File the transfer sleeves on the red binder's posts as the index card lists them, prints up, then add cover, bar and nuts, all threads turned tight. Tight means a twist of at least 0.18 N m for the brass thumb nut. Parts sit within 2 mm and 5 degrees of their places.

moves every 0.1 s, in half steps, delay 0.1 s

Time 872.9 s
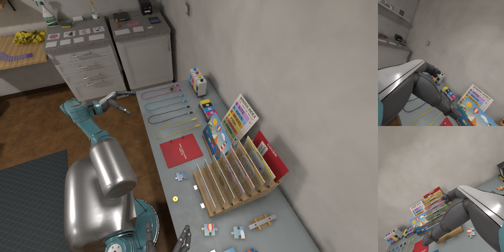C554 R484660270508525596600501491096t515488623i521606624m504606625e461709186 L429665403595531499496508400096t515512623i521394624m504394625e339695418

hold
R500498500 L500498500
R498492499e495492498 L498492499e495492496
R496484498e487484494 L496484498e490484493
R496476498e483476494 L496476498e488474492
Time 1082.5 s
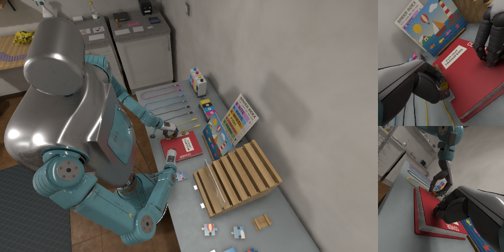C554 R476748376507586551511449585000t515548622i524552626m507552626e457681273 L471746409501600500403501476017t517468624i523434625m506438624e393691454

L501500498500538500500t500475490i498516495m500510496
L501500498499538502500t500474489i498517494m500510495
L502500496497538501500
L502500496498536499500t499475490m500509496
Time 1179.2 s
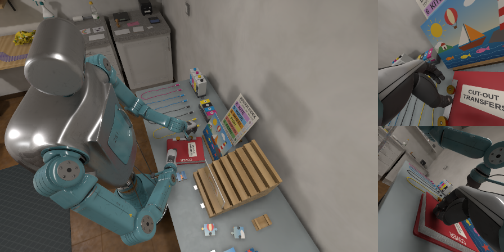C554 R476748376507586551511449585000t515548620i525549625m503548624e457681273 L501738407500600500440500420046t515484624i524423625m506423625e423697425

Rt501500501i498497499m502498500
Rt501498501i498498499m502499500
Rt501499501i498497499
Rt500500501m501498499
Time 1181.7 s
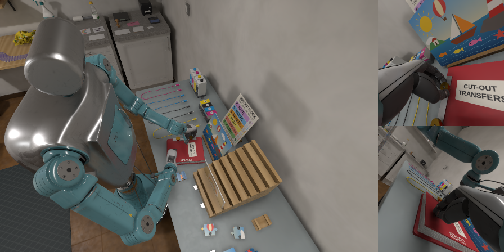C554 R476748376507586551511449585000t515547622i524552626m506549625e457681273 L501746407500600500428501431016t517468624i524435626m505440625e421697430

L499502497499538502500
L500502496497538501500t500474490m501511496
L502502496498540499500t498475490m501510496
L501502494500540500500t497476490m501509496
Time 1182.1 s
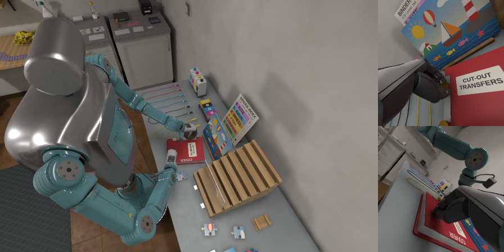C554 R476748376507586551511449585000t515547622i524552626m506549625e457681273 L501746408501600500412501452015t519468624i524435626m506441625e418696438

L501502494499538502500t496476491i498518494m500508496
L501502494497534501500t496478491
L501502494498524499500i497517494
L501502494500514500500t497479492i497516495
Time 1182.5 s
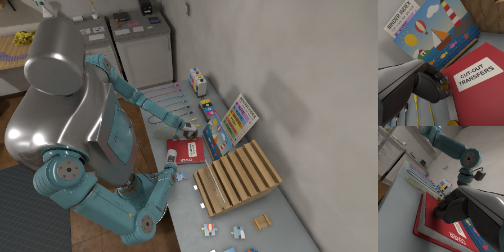C554 R476748376507586551511449585000t515547622i524552626m506549625e457681273 L501746408501600500404501472016t518468624i525435626m505440625e418694444

Lt496478492
Lt497476491i497517494
hold
hold
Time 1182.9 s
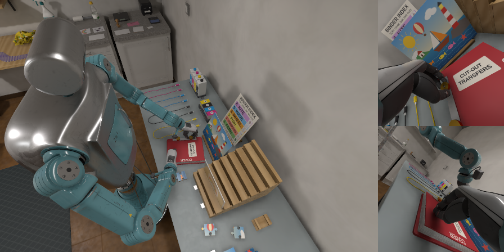C554 R476748376507586551511449585000t515547622i524552626m506549625e457681273 L501746408501600500403501474016t517469624i524435626m505440625e418694445

L499502493497504501500t498488496i499509497m500504498
Lt500499500i501500500m500501500
Lt500501500i500499500m500499500
L498502495500494500500t500501500i500498500m500499500
L498502495500462500500t499502500i500498500m500498500e507514461
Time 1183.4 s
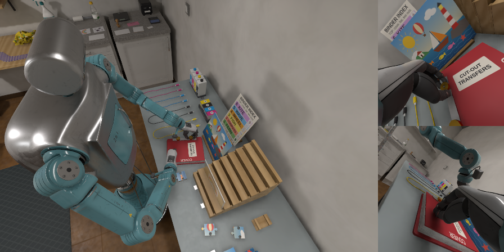C554 R476748376507586551511449585000t515547622i524552626m506549625e457681273 L501746408500600500403500475019t518470624i525434626m505438625e418694445

L500502496500428500500t500502500i500498500m500498500
L500500496499410502500t499506500i500494500m501493500
L499500497499412502500t499505500i499494500m501492500
L500500500500444500500t498504500m502493499
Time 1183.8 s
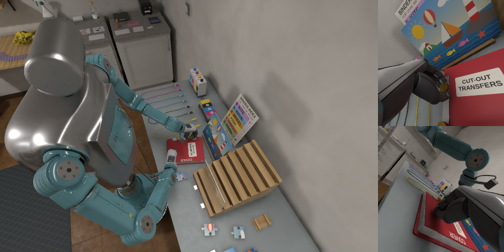C554 R476748376507586551511449585000t515547622i524552626m506549625e457681273 L501746407500600499427499431028t517474624i525430626m505433625e421698427

L500500500502478501500i499498499m501498500
Li500501499
Li500503500
hold
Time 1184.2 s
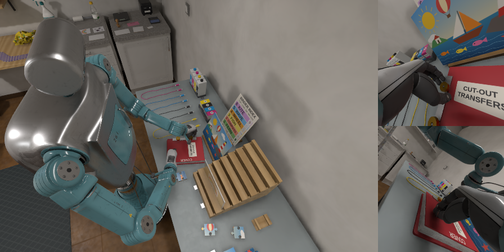C554 R476748376507586551511449585000t515547622i524552626m506549625e457681273 L501746407500600500440500420034t515477624i524427625m507429625e423698424

hold
hold
L500500500t500495500i500505500m500505500
L498500499501500498500t500490500i500511500m500511500
L498500499501502498500t500496500i500502500m500502500
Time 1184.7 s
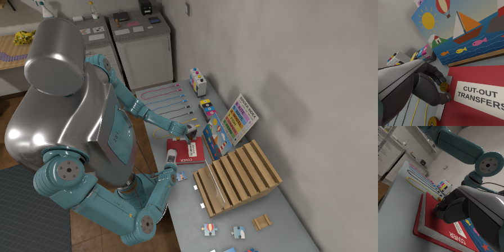C554 R476748376507586551511449585000t515547622i524552626m506549625e457681273 L501746407500600500440500420028t515475624i524432626m507432625e422698424

L498500499500504500500t501489497i499505498m500503498
Lt502481493i498510496m499507496
L500500500500498500500t503475490i498514495m499511495
L500500500t502478491i498514495m499511495
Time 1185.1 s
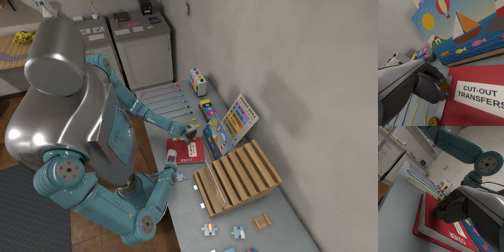C554 R476748376507586551511449585000t515547622i524552626m506549625e457681273 L501746407500600500439500421018t516467623i524434625m506435624e422698424

L500500500500502500500t503476490i498517495m500513495
L500498500500514500500e496498523
L500498500500528500500t503479492i498515496m500511496
L500500500500534500500t501484495i498512497m500508498
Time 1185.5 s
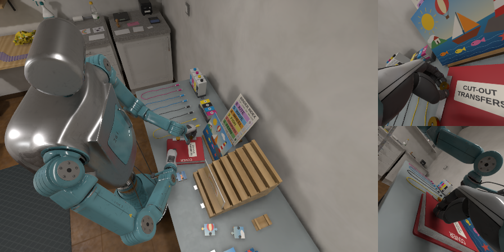C554 R476748376507586551511449585000t515547622i524552626m506549625e457681273 L501746407501600500434501425017t516467623i525434625m506436624e421697428

L500500500500536500500t500482494i498513496m500508497
L501500498500538500500t500479492i497514495m500509496
L501500498500538500500t499476490i497516495m500510496
L501500498500538500500t499475489i497517494m500510495
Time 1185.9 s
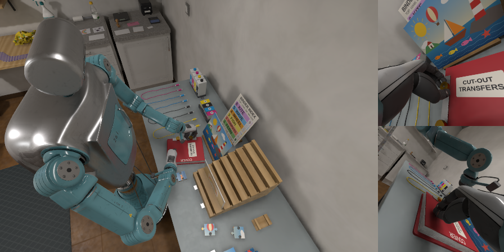C554 R476748376507586551511449585000t515547622i524552626m506549625e457681273 L501746407501600501417501444017t519467623i524434625m506437624e419697436

L501500498497538501500t498475490
L501500498497536501500t497475490
L502500496500532500500
L502500496500522500500
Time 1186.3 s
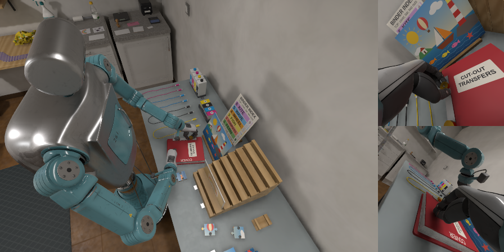C554 R476748376507586551511449585000t515547622i524552626m506549625e457681273 L501746408500600500406500467016t519467623i524434625m506438624e418694443

L502500496500512500500
L502500496500506500500
Lt496475489m500509496
hold
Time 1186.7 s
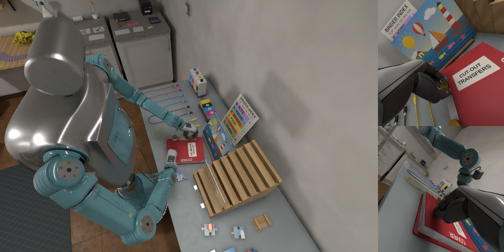C554 R476748376507586551511449585000t515547622i524552626m506549625e457681273 L501746408500600501403500475016t519467623i524434625m506438624e418694445

hold
L502500496498504499500t497487496i499508498m500505499
Lt501500500i500500501m500501500
Lt500501500i500499500m500499500
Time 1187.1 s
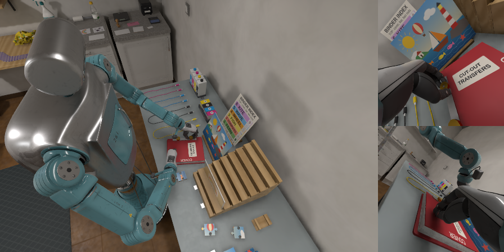C554 R476748376507586551511449585000t515547622i524552626m506549625e457681273 L501746408501600500403501476017t519468624i524434626m506438624e418693445

L502500496500492500500t500501500i500499500m500498500
L502500496500460500500t499501499i500498499m500498499e507512461
L501500498499426502500t500502500i500497500m500498500
L500500500500408500500t498506500i500496500m501495500
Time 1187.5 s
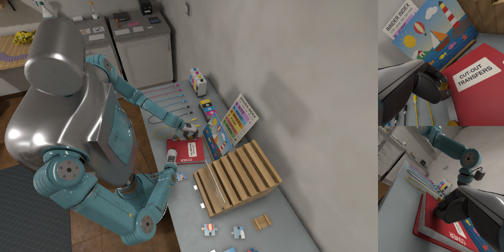C554 R476748376507586551511449585000t515547622i524552626m506549625e457681273 L502746407501600500409500459022t519470623i524432625m506435624e419696438

L500500500500410500500t497507501i500498500m501494501
L499500502502442501500t497505501
L499500502m500499501
Lt499500500
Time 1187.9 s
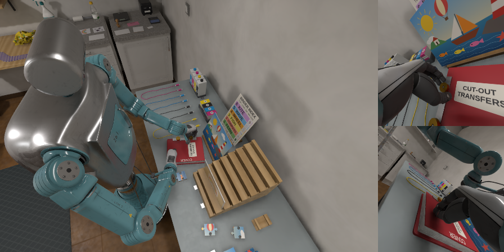C554 R476748376507586551511449585000t515547622i524552626m506549625e457681273 L502746407500600500439500421033t516477624i524429625m507429625e422698424

hold
hold
L498500499t499497500i500503500m500503500
Lt499492500i500509500m500509500
L497502501498502499500t500498500i500502500m500502500
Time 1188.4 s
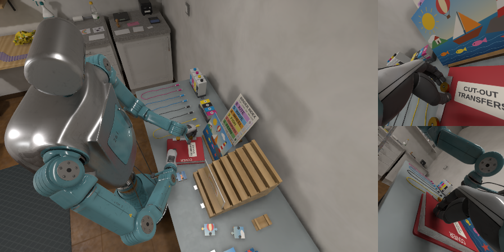C554 R476748376507586551511449585000t515547622i524552626m506549625e457681273 L501746407500600500439500420029t515475624i524431625m507431626e422698424

Lt501489497i499505498m500505498
Lt502480493i498509496m499508495
L500500500502498501500t503473489i498514495m499512494
Lt502482494i499511497m499507497
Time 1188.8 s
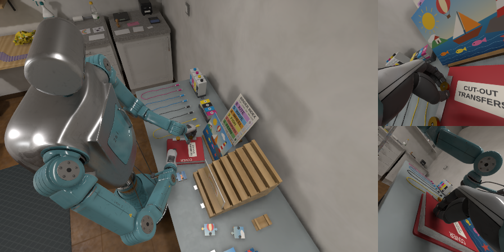C554 R476748376507586551511449585000t515547622i524552626m506549625e457681273 L501746407500600499439500421018t516468623i523434625m506437624e422698424

L500498500500502500500t501484495m500507498
L500498500500516500500
L500500500500528500500e492498536
L500500500500534500500
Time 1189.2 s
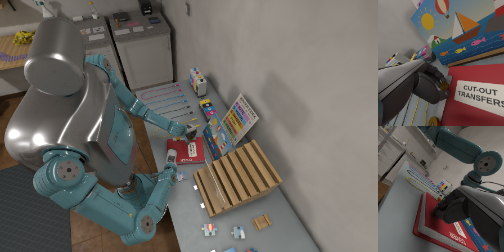C554 R476748376507586551511449585000t515547622i524552626m506549625e457681273 L501746407500600500434500425017t515468623i524434625m506437624e421698428

L500500500500536500500
L501500498500538500500t502481493i498513496m500507497
L501498498498538499500t501478492i498515496m500507497
L503498499498538499500t501476490i498516495m500508496
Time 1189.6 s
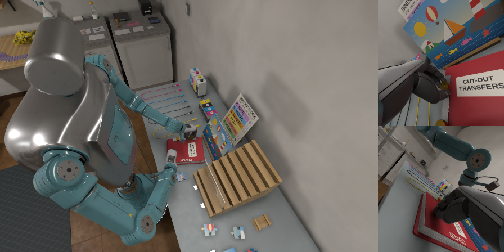C554 R476748376507586551511449585000t515547622i524552626m506549625e457681273 L501746408500600501417501445016t517467623i523433625m506439624e419696436

L503500497498538499500t500476490i498517495m500507497
L503500497500536500500
L502498496500532500500t499477490
L502498495500522500500
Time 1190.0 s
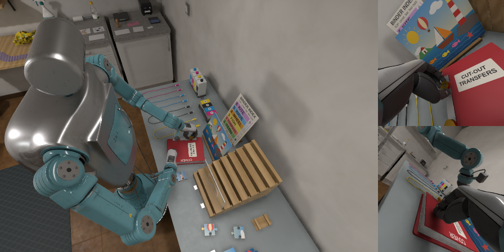C554 R476748376507586551511449585000t515547622i524552626m506549625e457681273 L501746408500600501405501467015t519467623i523433625m506440623e418694444

L502500495497514501500
Lt497477490
hold
hold
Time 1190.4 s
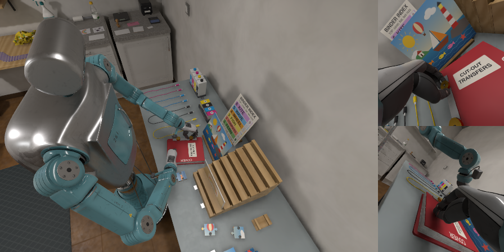C554 R476748376507586551511449585000t515547622i524552626m506549625e457681273 L501746408500600500403500475015t518466623i523432625m506440623e418693445

L502500495500502500500t498488496i499509498m500503499
L502500495500504500500t501500500i500500501m500501500
L502500496500502500500t501501500i500499500m500499500
L500500496500492500500t500501500i500498500m500498500
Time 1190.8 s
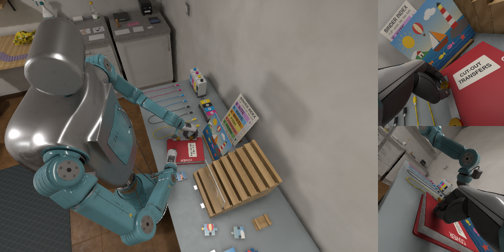C554 R476748376507586551511449585000t515547622i524552626m506549625e457681273 L501746408501600500403501476018t519468623i523432626m506439624e418693445

L500500496499460502500t500501499i500498499m500498499
L502500496497428501500t499502500i500497500m500497500e512522424
L502500496500410500500t500503500i500496500m500496500
L501500498500412500500t500503500i500497500
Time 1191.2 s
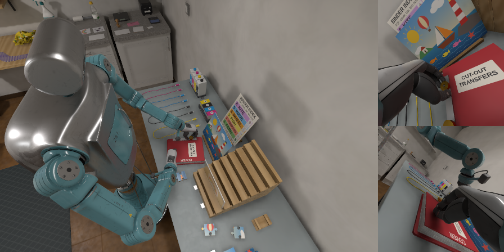C554 R476748376507586551511449585000t515547622i524552626m506549625e457681273 L501746407500600499416500445023t519470623i523429625m506436624e420697432

L500500500502442501500t500501500i500499500
L499500502502476501500t499503501i500502500m500497501
Lt498503501i501503500
Lt497503501m501497501
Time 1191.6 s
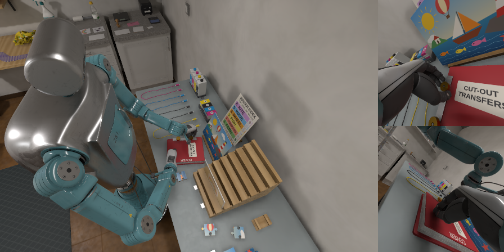C554 R476748376507586551511449585000t515547622i524552626m506549625e457681273 L501746407500600500439500420028t518474624i523428625m506433624e422698424

hold
Lt498502500
Lm500499500
L501500498t499495500i500506500m500505500
L502500496t500489500i500511500m500510500
L502500496500502500500t501493499i500503499m500503499
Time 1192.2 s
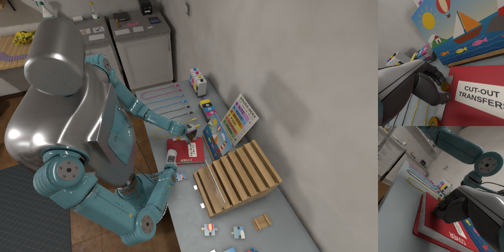C554 R476748376507586551511449585000t515547622i524552626m506549625e457681273 L501746407500600500439500420026t515474624i524433626m507433625e422698424

L499500497500504500500t502485495i499507497m499505497
Lt503476490i498512495m499509495
L501500498500498500500t503476490i498515495m499511495
Lt502476490i497517494m500511496
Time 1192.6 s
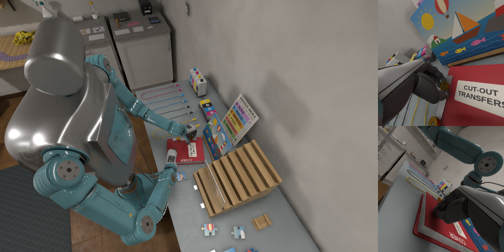C554 R476748376507586551511449585000t515547622i524552626m506549625e457681273 L501746407500600500438500421016t515467623i524433625m506438623e422698424

L503500499500500500500i497518494
L503498499500510500500i497518495
L501498498500522500500t503476490
L501500498500532500500e491498540
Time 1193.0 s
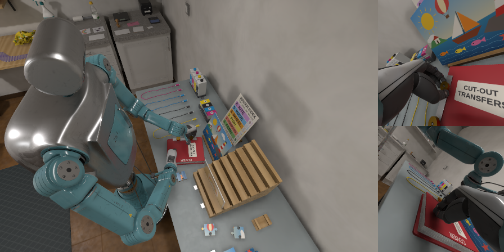C554 R476748376507586551511449585000t515547622i524552626m506549625e457681273 L501746407500600500436500423016t515467623i524434625m506439623e421698426

L501500498500538500500
L503500499498538499500
L503500497498538499500
L502500496500540500500t498475490i498518494m500507498
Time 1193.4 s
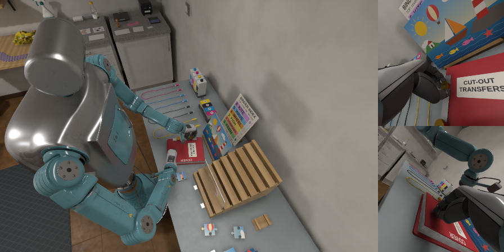C554 R476748376507586550511449585000t515547622i524552626m506549625e457681273 L501746408500600500419501441016t519468623i523433626m506440623e419697434

L502500496500540500500
L502500496499538502500
L502500495497536501500t498473489i498521493m500508497
L503500493498530499500
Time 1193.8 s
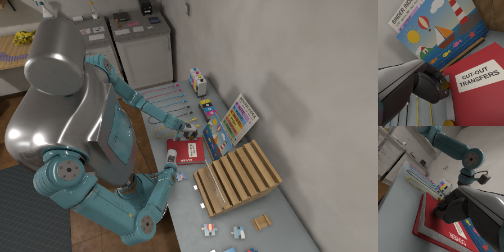C554 R476748376507586550511449585000t515547622i524552626m506549625e457681273 L501746408500600501407500464013t515466623i524433626m506442623e418695442

L501500494498520499500
Li496522492
Lt507481493i496519495m500500501
Lm500503499
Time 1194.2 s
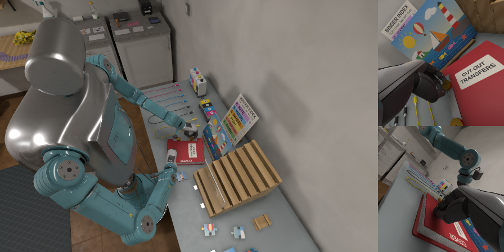C554 R476748376507586551511449585000t516547622i524552626m506549625e457681273 L502746408501600500403501475002t508458620i524435625m506447622e418694445

L497500492499502502500t508487496i498516496m500503499
Lt508491497i498514496m500501499
Lt508493498i498513496m500499500
L497502492499504502500t507498500i498509497m500496501
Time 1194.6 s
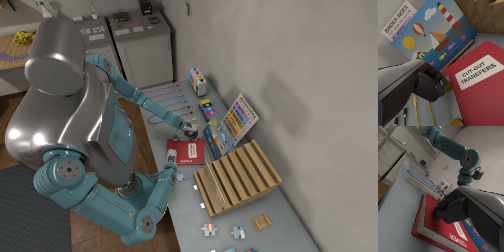C554 R476748376507586551511449585000t516547622i524552626m506549625e457681273 L502746408501600500403501475003t509458621i524435626m506446622e418694445

L497502492499506502500t507509502i499501498m500489502
L497502492500502500500t506516503i500496499m501485503
L497502492498492499500t507517502i500495499
L498500495500460500500t505514501i500496500e503512460
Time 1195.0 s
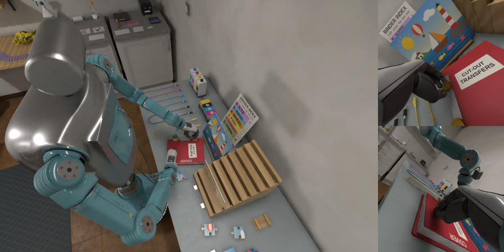C554 R476748376507586551511449585000t516547622i524552626m506549625e457681273 L502746407501600500403501476022t513470624i524432625m506434625e418694444

L500500500499428502500t501506500
L500500500500410500500t500501500i499500500
L498502499500412500500t499498500i500501500
L498500499502444501500
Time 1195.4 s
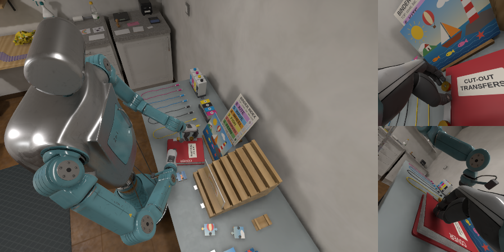C554 R476748376507586551511449585000t515547622i524552626m506549625e457681273 L502746407500600499427500432034t516478624i523429625m507430625e421697427

L499500502
hold
L502500501500500500500
hold
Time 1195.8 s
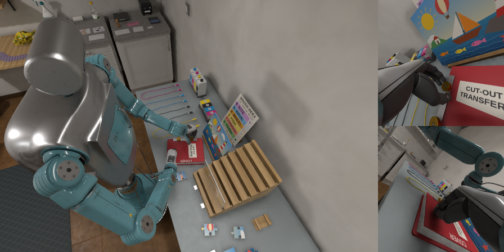C554 R476748376507586551511449585000t515547622i524552626m506549625e457681273 L502746407500600500439500421032t515477624i524430625m507430625e422697424

L500500500
hold
R500490500
R500470500
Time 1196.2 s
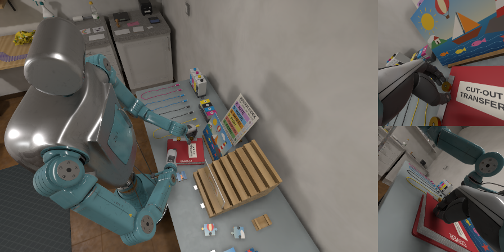C554 R476748376507586550511449585000t515547622i524552626m506549625e457681273 L502746407500600500439500421032t515477624i524430625m507430625e422698424

R503460499500506500500t500501500
R505474494500514500500t500502499m500497498
R505490489502520501500t501503499i498494498
R508498488502522501500t501504499
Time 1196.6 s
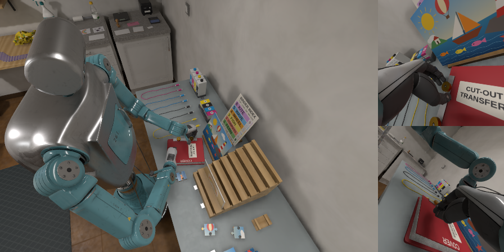C554 R477742376510586550517449584000t516547622i524552626m506549625e453682268 L502746407500600500439500421032t515477624i524430625m507430625e422698424

R508500488500522500500t501505498i498493497m500496497
R509502489500522500500t501506498i498492497
R507504490500520500500t500503499i498494498m500497498
R505510494500514500500t499496501i499498499m500501500
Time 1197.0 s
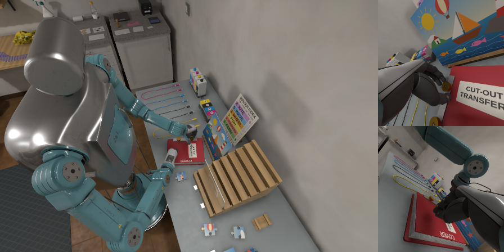C554 R479742373518586548530449580000t516548622i525551626m506549625e441688267 L502746407500600500439500421032t515477624i524430625m507430625e422698424

R503516497501508498500
R502520501
R498522499i500497499
R500520500t500496500i500498499
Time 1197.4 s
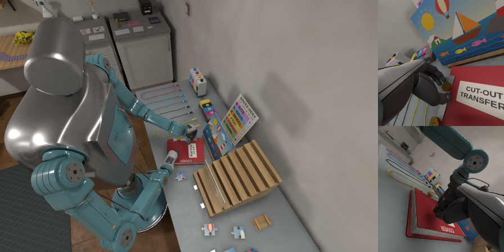C554 R480745372521586547534449579000t516547622i524552626m506550625e437691269 L502746407500600500439500421032t515477624i524430625m507430625e422698424

R500518500m499500500
Ri499498500
hold
Rt500499501i499496499m500498500
